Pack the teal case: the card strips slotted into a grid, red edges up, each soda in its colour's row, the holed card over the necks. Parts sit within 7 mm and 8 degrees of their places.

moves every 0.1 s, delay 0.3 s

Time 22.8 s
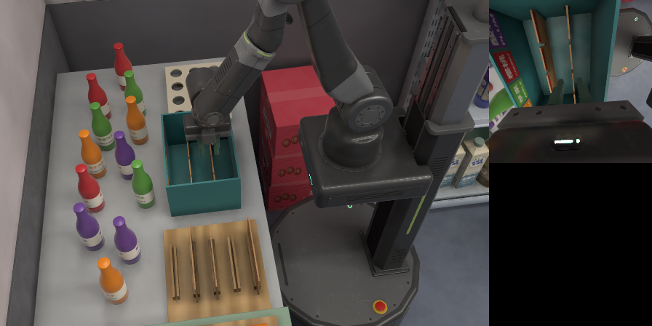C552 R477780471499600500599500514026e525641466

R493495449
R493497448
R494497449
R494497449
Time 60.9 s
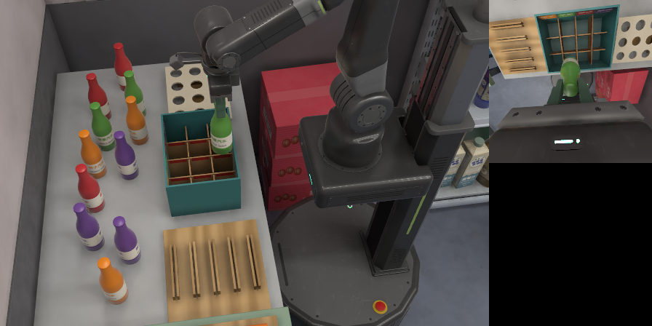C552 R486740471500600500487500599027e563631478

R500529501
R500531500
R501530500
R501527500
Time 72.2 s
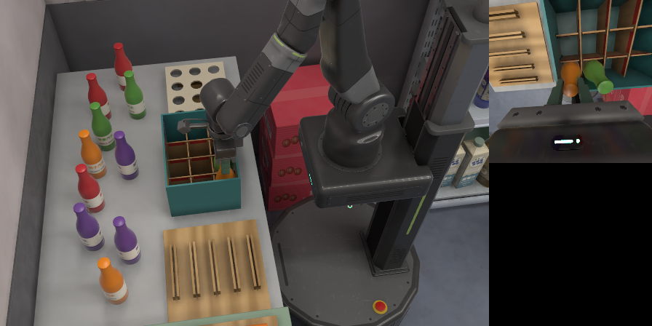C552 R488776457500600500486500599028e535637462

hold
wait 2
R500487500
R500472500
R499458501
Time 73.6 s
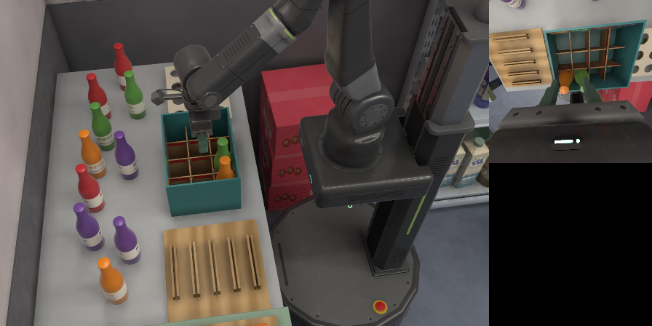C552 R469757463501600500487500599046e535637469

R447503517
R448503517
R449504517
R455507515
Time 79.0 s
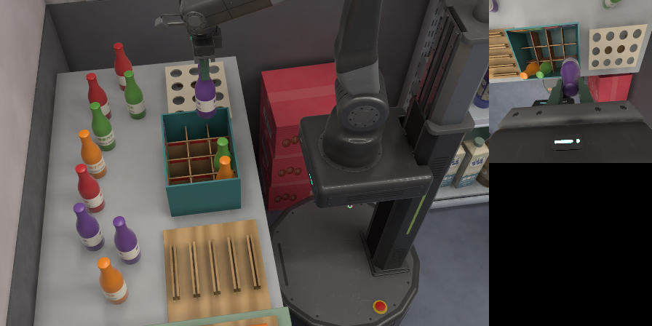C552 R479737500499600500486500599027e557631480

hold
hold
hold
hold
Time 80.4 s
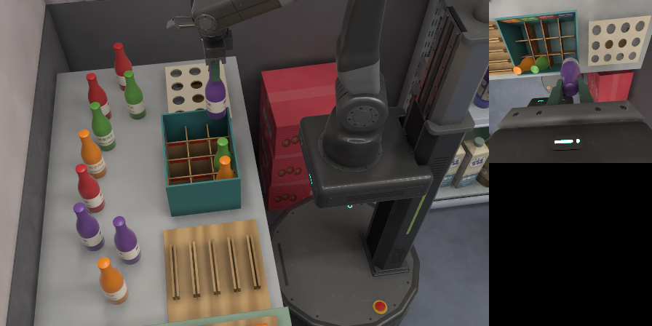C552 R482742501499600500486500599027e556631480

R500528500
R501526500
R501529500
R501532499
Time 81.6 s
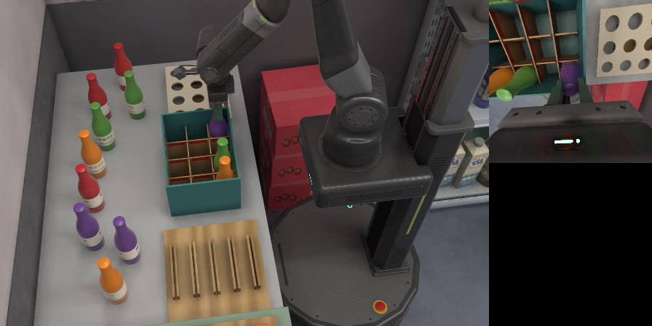C552 R482776501500600500487500599028e528639482

hold
hold
hold
R501486500
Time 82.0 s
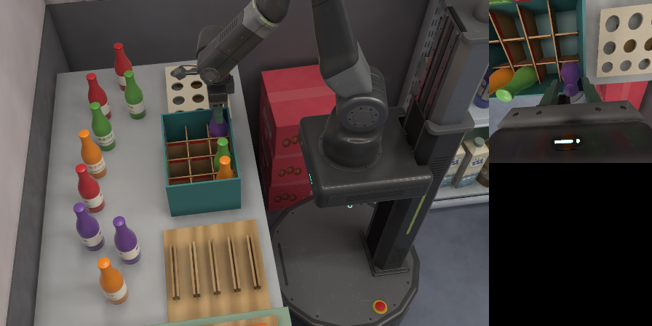C552 R482776501500600500487500599046e528639482

R500472500
R498459501
R493454504
R478467513
R461485521
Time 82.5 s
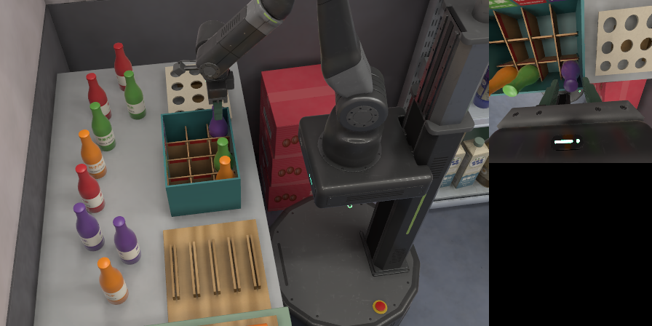C552 R482768501500600500487500599046e537635481

R452499526500500499500
R450503526
R451504526
R452503526
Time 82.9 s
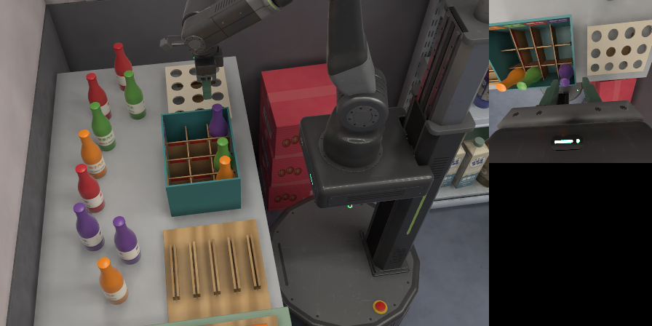C552 R470756507500600500487500599046e533637484

R452504526
R452504526
R452503525
R453503525
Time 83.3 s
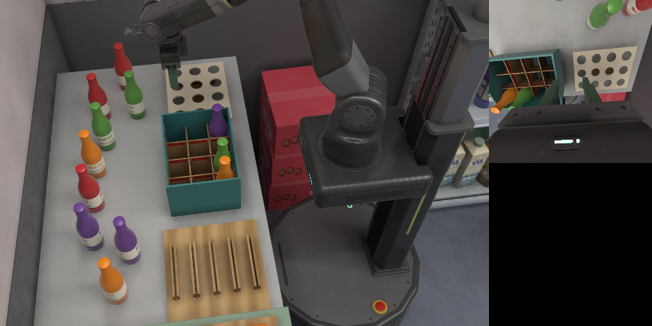C552 R449758519500600500486500599046e515646490

R458507522
R466510518
R479513511
R492513504
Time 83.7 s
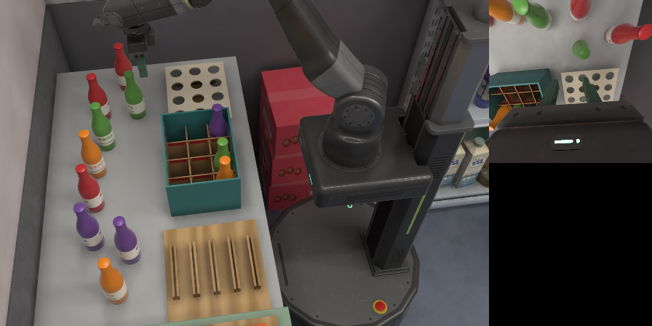C552 R428760530500600500486500599046e499658497

R499508500
hold
hold
hold
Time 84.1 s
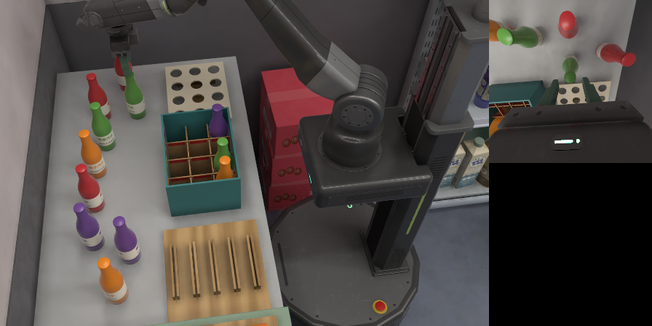C552 R420766535500600500486500599046e493664499

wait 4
R502506498
R502515498500499500500
R501520498
R501521499
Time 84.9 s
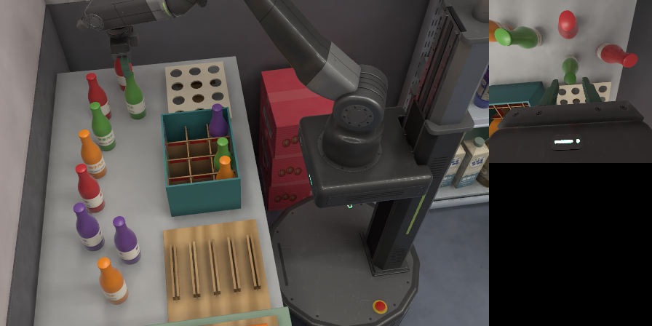C552 R420766535500600500486500599046e493664499

R501516499
R501511499
R501505499
hold
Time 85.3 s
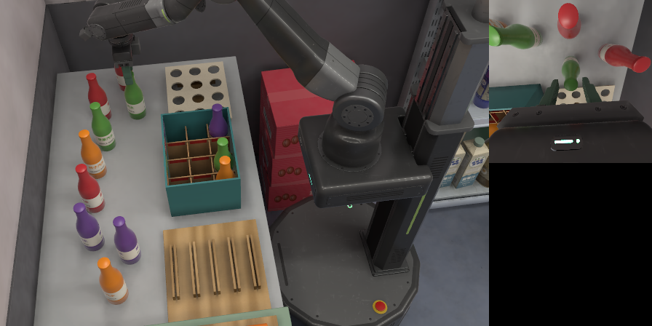C552 R420775534500600500486500599046e490667499

hold
R501499500500500500460
R501499500500500500460
R501499499500500500460
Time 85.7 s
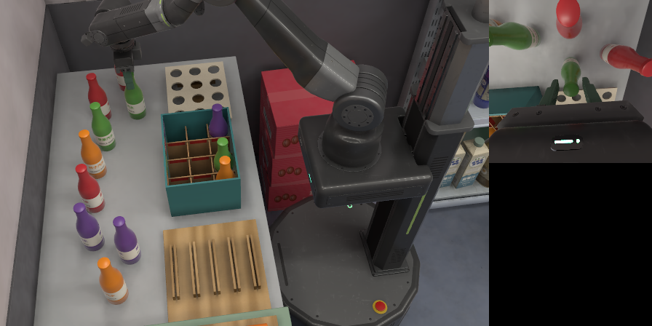C552 R420777534500600500486500599046e490668500

hold
R501499499500500500464
hold
R501492499
R501480499
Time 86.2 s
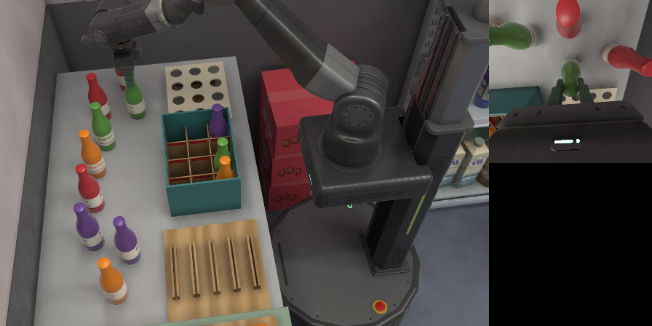C552 R420778534500600500486500599027e489668500

R502465498
R504452496
R508447491
R513448485
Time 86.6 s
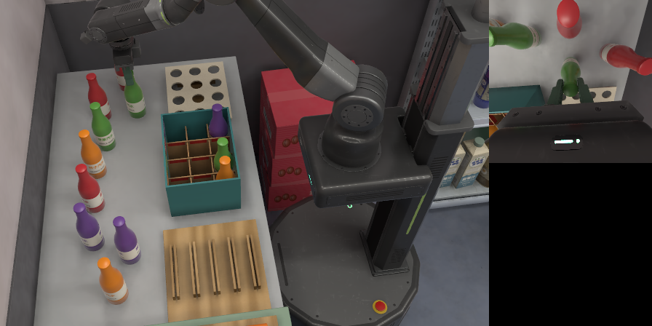C552 R420772534501600500486501599027e492665499

R519454477
R524460471
R529469465
R532477461
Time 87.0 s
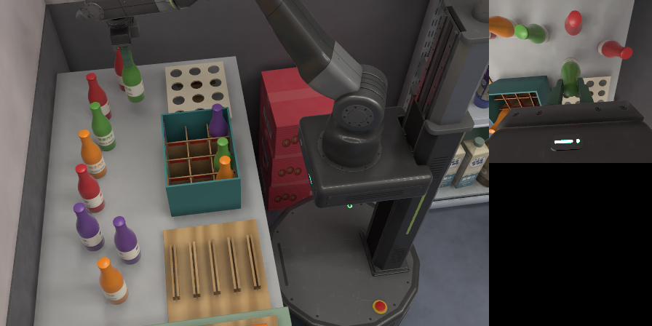C552 R424751529500600500486500599027e503654494

R533484459
R534489458
R535492458
R535492458
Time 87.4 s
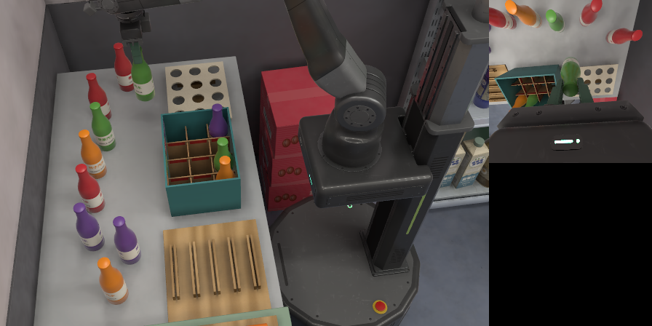C552 R436740514500600500486500599027e519643486

R535492458
R535492458
R535492458
R535492458
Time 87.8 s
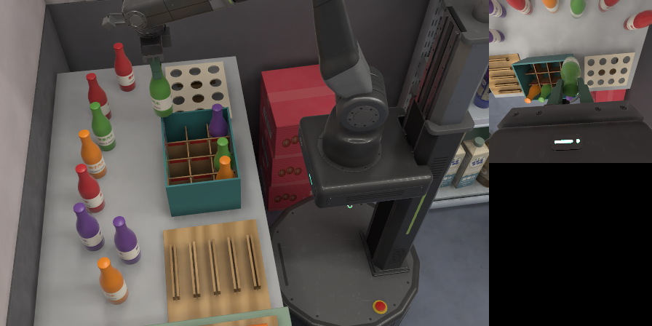C552 R451737496500600500486500599027e534636479

R532496462
R527504468
R519510477
R509513488
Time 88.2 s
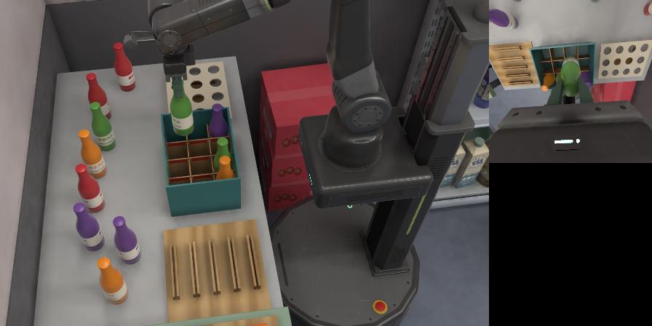C552 R465734478500600500486500599027e549633475

R503511497
hold
hold
hold
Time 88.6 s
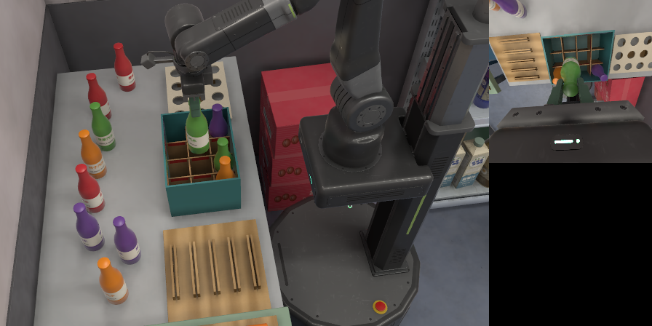C552 R472739469500600500486500599027e550632474

hold
hold
hold
R500499501
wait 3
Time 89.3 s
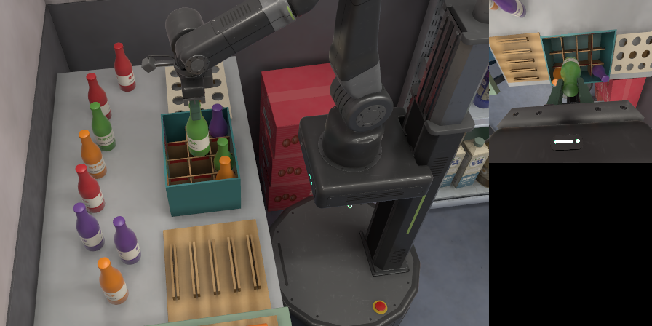C552 R472740470500600500486500599027e550632474

R501510500
R501521500500501501500
R500529499
R500530500
R501529500
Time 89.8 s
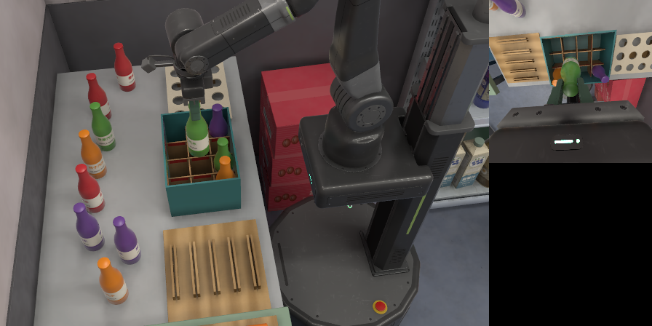C552 R472743470500600500486500599027e547633474

R502527500
R501529500
R501532501
R501531501
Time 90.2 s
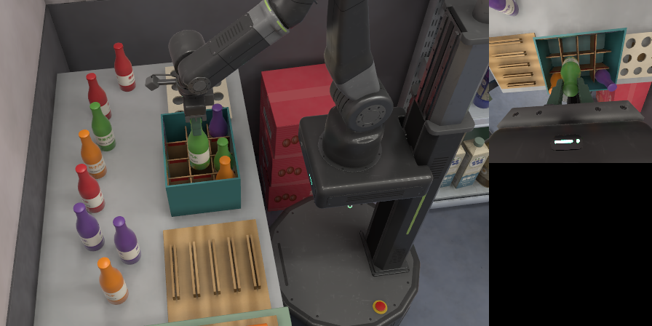C552 R471757469499600500487500599027e539635471

R501527500
R501520500
R501514500500500500519
R501506500
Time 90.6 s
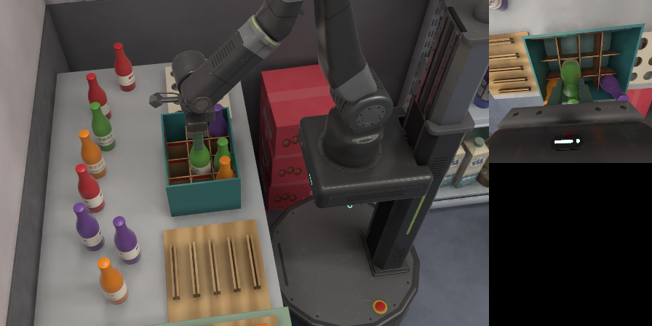C552 R471771470499600500487500599027e528639468

R501501500
hold
hold
hold
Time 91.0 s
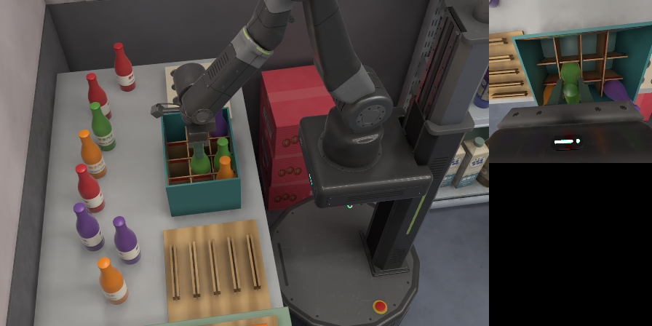C552 R471776469499600500487500599027e524641467

hold
hold
R501487501
R501473500
R500459498
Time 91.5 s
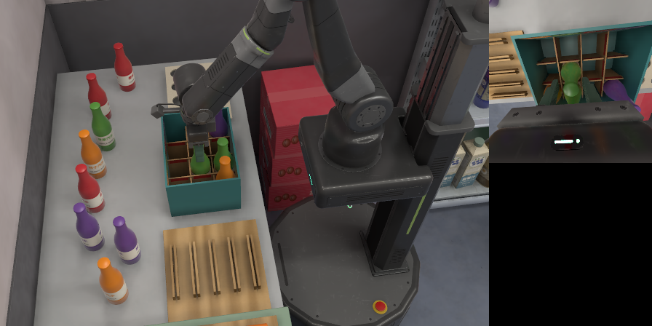C552 R471776469499600500486500599046e524641467

R496454494
R485466481
R475484466500500499500
R468498458
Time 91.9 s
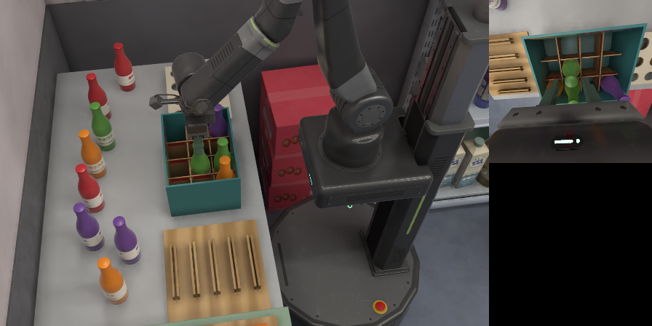C552 R471763469499600500486500599046e536636470

R467503456
R467504456500500500500
R467504457
R468504457
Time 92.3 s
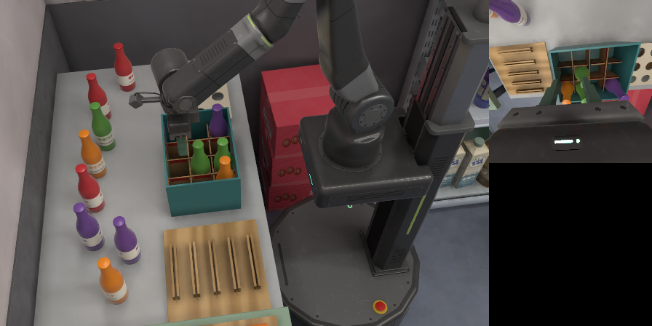C552 R460757454500600500487500599046e528640463

R468503457
R468503457
R468504459
R472507463
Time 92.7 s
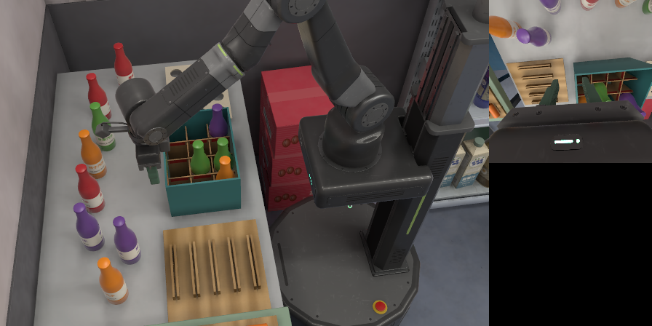C552 R445759435501600501486500599046e517648453

R478510470
R487513482
R495513493
R499508499
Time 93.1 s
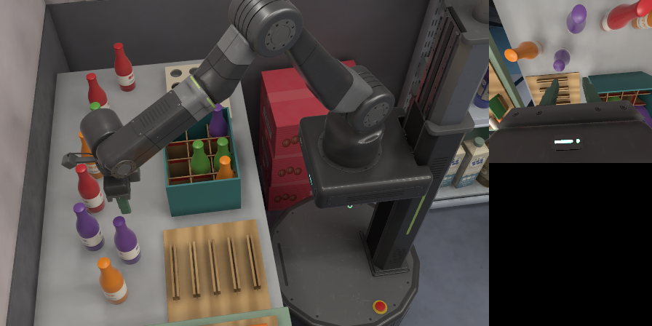C552 R432762418501600501486500599046e507658443

hold
hold
hold
hold
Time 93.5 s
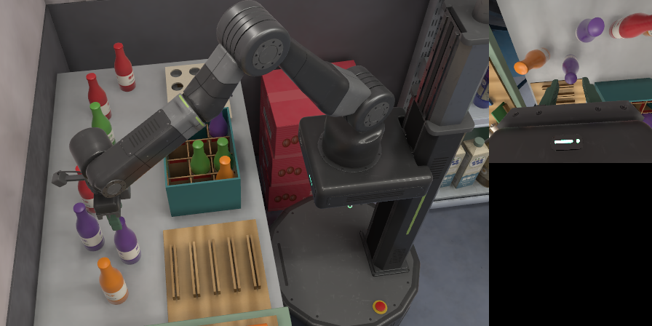C552 R429766415500600500486500599046e505661441

hold
R501499502
hold
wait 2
R501507501
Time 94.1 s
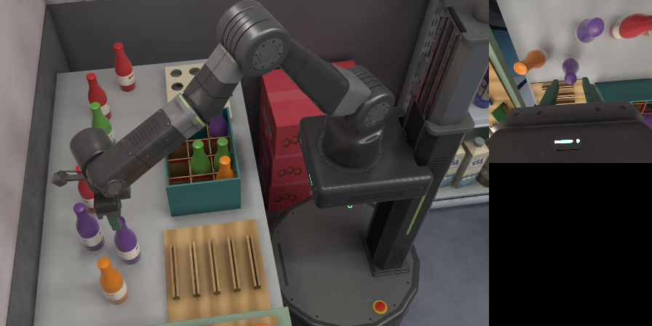C552 R429766415500600500486500599046e505661441

R501515501
R501520501
R501520501
R502517501
R501511501
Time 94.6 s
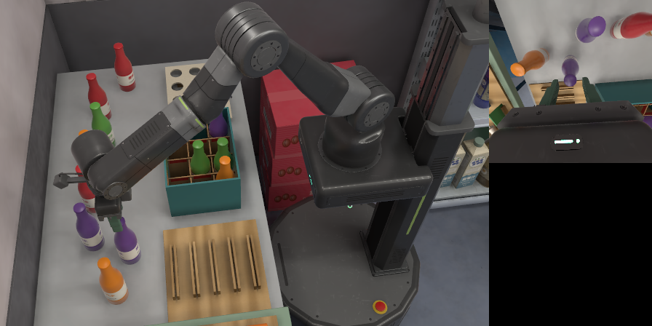C552 R429771415500600500486500599046e503663440

R501505501
hold
hold
R501499501500499500460
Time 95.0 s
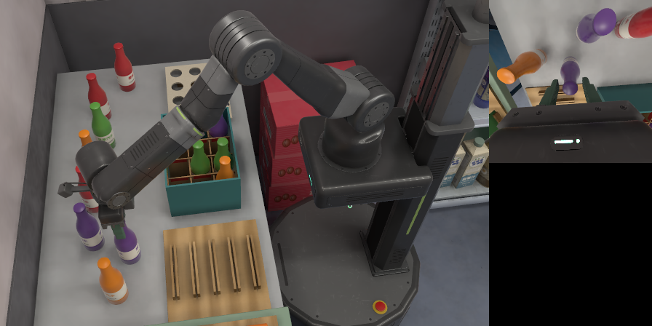C552 R429777415500600500486500599046e501665439

R501499501500499500460
R501499501500500500460
R500499501500500500468
R501497501
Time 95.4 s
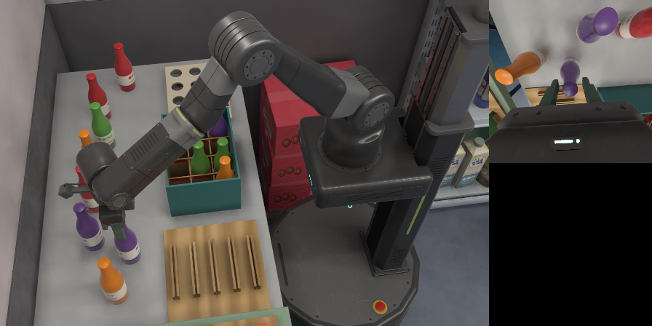C552 R429778415500600500486500599043e501665439

R501487501
R501474501
R502459503
R503450507
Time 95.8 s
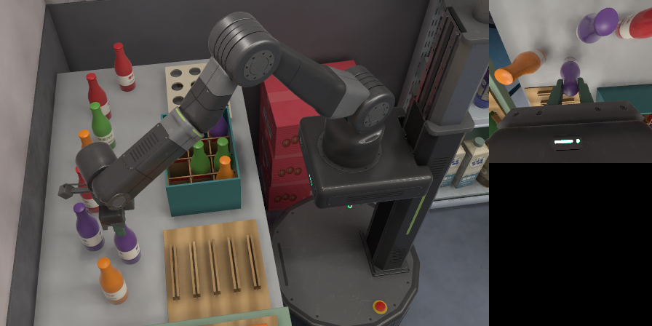C552 R429777415501600501486500599027e501664439

R506448514
R510451521
R514457530
R517464537
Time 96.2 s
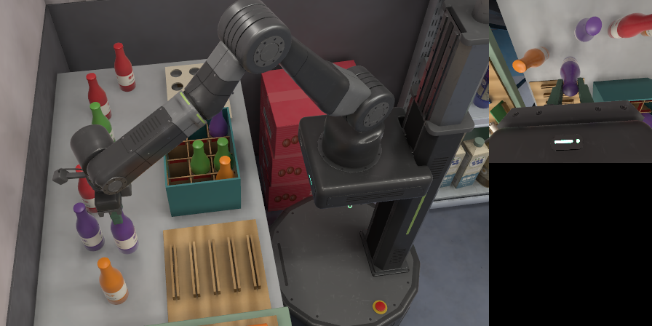C552 R430760417501600500486500599027e509656445

R519473542
R520481546
R521488548
R522491549
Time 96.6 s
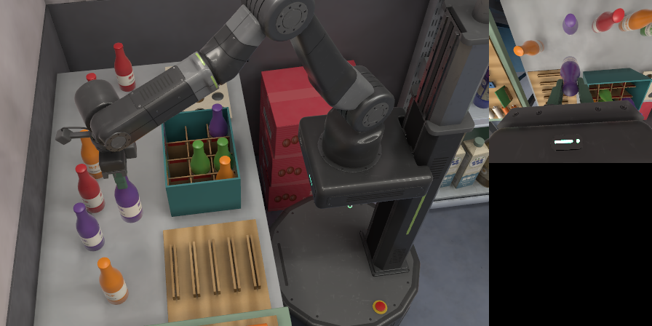C552 R436743430500600500486500599027e519646455

R523493548
R523493548
R523493548
R522492549
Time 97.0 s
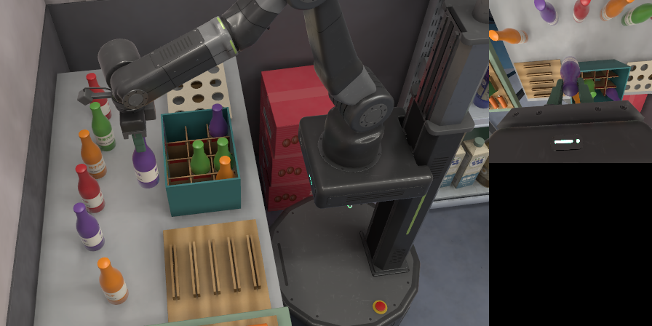C552 R445738451500600500486500599027e529639465

R522493549
R522493548
R522493548
R522494547
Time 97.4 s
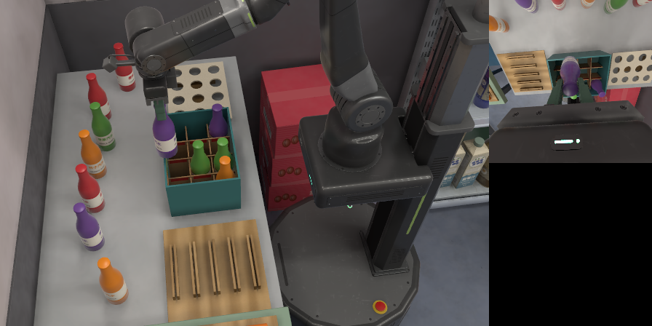C552 R455736472500600500486500599027e538635474

R519501540
R515508531
R509512519
R503512508
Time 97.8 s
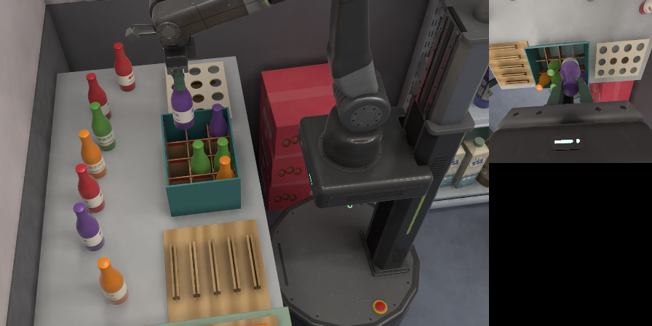C552 R464734492500600500486500599027e546633479

R501507501
R501502499
hold
hold
